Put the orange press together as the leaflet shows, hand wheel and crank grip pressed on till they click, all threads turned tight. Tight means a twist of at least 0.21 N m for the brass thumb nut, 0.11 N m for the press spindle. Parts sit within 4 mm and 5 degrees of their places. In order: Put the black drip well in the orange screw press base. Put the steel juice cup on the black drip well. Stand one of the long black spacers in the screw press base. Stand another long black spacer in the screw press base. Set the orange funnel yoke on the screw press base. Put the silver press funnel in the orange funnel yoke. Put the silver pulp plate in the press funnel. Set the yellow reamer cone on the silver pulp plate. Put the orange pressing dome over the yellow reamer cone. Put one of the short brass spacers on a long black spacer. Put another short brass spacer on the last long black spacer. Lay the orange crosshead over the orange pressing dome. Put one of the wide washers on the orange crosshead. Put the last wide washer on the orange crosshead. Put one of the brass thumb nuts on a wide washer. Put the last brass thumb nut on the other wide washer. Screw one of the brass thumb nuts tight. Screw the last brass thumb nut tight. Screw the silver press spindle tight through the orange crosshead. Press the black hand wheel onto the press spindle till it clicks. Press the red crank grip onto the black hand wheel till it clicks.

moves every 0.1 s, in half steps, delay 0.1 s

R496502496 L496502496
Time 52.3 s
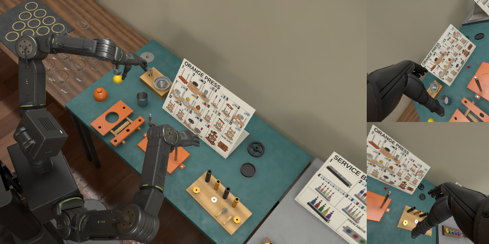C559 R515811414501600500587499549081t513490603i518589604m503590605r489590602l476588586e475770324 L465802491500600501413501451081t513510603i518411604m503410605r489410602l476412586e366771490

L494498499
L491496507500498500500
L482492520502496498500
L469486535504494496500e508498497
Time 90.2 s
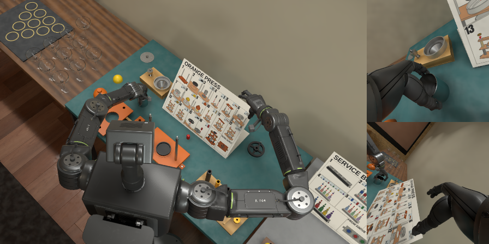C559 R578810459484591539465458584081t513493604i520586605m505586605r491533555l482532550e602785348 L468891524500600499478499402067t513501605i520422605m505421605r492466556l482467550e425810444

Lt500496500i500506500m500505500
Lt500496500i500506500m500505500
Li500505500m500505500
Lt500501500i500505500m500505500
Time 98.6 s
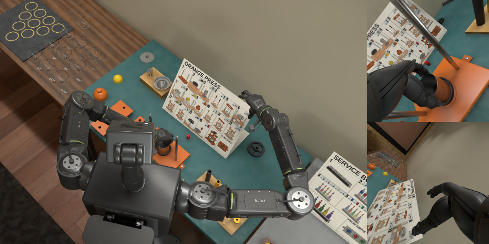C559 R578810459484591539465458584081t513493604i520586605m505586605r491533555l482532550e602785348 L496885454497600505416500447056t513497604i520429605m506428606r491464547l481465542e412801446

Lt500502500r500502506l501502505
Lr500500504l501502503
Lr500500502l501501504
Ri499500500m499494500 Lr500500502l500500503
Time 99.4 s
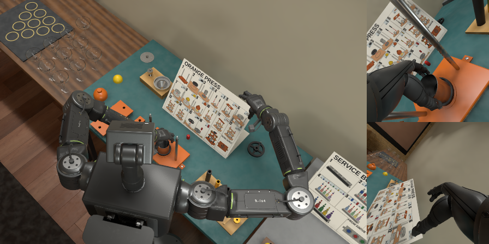C559 R578810459484591539465458584071t513491604i517588605m505562599r491533555l482532550e602785348 L497885454497600505415500447067t513501604i520421605m506421605r491466554l482467549e412801446

hold
Rm501498494
Ri500501500m501500495
hold
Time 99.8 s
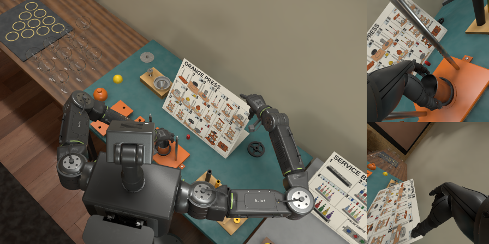C559 R578810459484591539465458584060t513490603i513588604m505537566r491533555l482532550e602785348 L497885454497600505415500447067t513501604i520421605m506421605r491466555l482467550e412801446

hold
hold
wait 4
R489512489494496504500t500509502i500496501 L496482496
R482526479489490509500t500514501i500491501 L496462496
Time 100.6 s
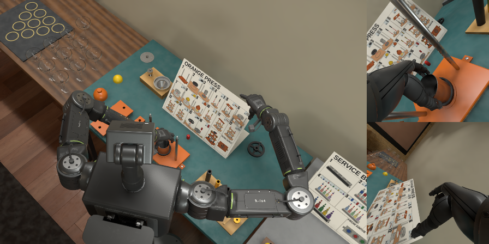C559 R578810459484591539465458584060t513490603i513588604m506537563r491533555l482532550e602785348 L497885454497600505415500447067t513501604i520421605m506421605r491466555l482467550e412801446

R475548466481484514500t500516501i500488501 L498440496
R468564455473478518500t500512500i500492499 L500422496500498498500e507444509
R461578445468472523500t500512500 L505402492502498496500e507432509
R459584441464470523500t500506500i500494499 L509382487503496492500e507422507
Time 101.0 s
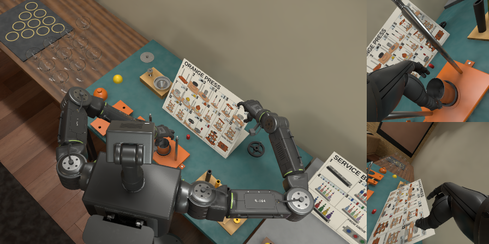C559 R575817454475593528461464585036t513507604i513573606m506537563r491533555l482532550e602786348 L497876454498600505416501446067t513501604i520421605m506421605r491466555l482467550e411796447

R457588439462470523500t500505500i500496500 L507368487505496490500
R457588439462470523500i500495500 L497360492505496488500
R455590440460468522500t500502500i500495500 L472364506507496487500
R455590440460468522500i500497500 L446376523505496488500
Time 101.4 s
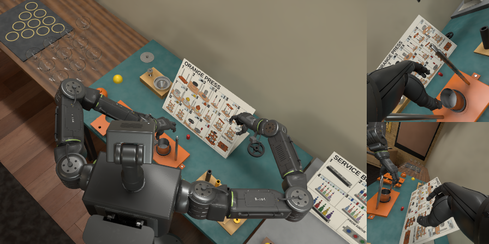C559 R569831444460592505452475584027t513513604i513568605m506537563r491533555l482532550e602788349 L498856453503600508417507444067t513501605i520421605m506421605r491466555l482467550e408784447

R455590440460468520500t500509499i500490499m500500498r500500499l500501499 L419392541505496490500e415430467
R455592440457470518500t500503500i500497500m499500500r500501500l500501500 L402408555505496490500e404434456
R455592440457470516500t500499500i500501500e491538559 L391418562505496492500
R455592440457470516500m500500501r500500501l500500501e489538559 L385424566505494490500
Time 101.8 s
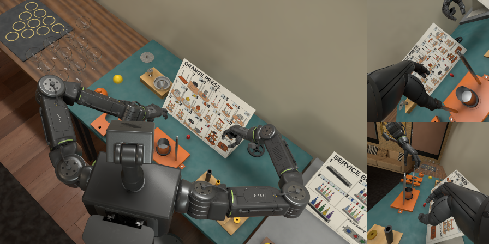C559 R562844435452585479440486579018t513518604i513561605m505537562r491534555l482533550e602792354 L487840459509599511419513443067t513501605i520421605m506421605r491466555l482467550e393773442

R455594442459470514500 L383430568505494490500
R455596444463472511500 L382432570507494487500e412482433
R460590451473480508500t500499500 L380438571509494487500e418502435
R469576461482488504500 L378440571509494485500e422518434
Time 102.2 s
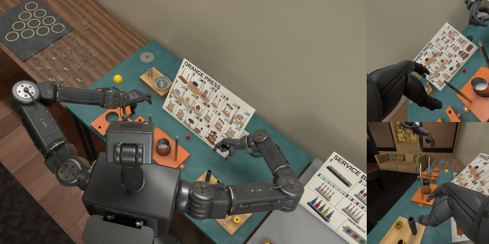C559 R556859426451574454429497571024t513515604i513565605m505537562r491534556l482533550e600797361 L470829470514598514421520441067t513501605i520421605m506421605r491466555l482467550e376767431

R480552474 L373446569511492485500e432528438
L371448567511492483500e443522439
L369450563511492483500e451524442
R496504496500498500500 L367450562511492483500e457526445
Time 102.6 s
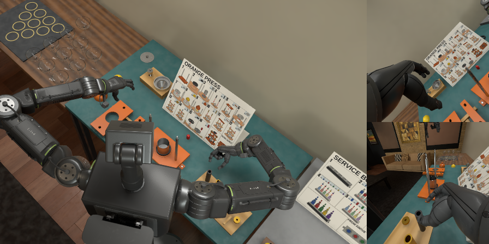C559 R553866422452571448427500568024t513514604i513565605m505537562r491534556l482533550e599801364 L452820481521596520426529440067t513501605i520421605m506421605r491466555l482467550e362771418

L366452556511492483500e463526449
L372456547511492485500
L389464538509494487500
L412472528507496491500
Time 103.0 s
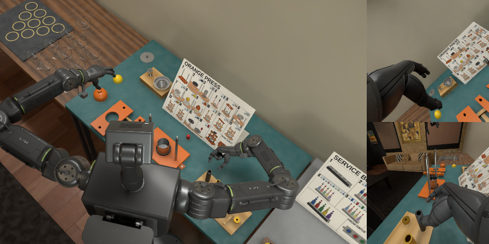C559 R552867421452571448426500567024t513514604i513565605m505537562r491534556l482533550e599801364 L433813490529592526431538439067t513501605i520421605m506421605r491466555l482467550e355776407

L443482517505498494500
hold
hold
hold
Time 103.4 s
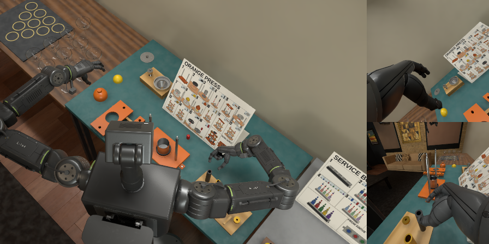C559 R553867421452571448426500567024t513514604i513565605m505537562r491534556l482533550e599802364 L425810493531591528433542439067t513501605i520421605m506421605r491466555l482467550e352779403

hold
hold
L496500496
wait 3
R493514493i499499500
R489530489
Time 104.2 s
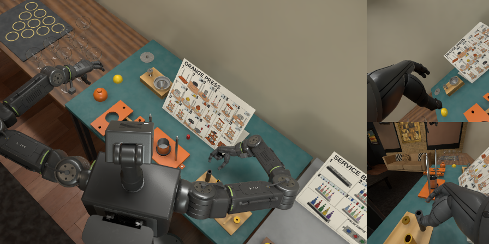C559 R553867422452571448426500567024t513514604i513565605m505537562r491534556l482533550e599801364 L425810493531591529433542439067t513501605i520421605m506421605r491466555l482467550e352779403

R485546485
R483552483
R481552484
R483550483
